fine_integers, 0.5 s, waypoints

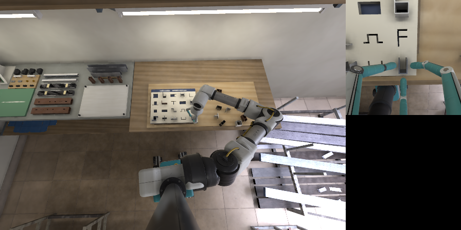R 398 -224 910, 2 -1 -100, -61 -79 0, 37, tips 0 -25 200, 21 13 200, -21 12 199. Base. Camera 32 -17 1975, 36 -5 -93, -14 -99 0
39848,-22430,91034,29709,-10172,288,3673,0,-2520,19998,2096,1260,20003,-2126,1247,19930,0,0,0

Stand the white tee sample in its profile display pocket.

39724,-32720,92504,28048,-14042,95,2105,0,-1743,19918,1432,867,19930,-1391,867,19926,1,2,-1
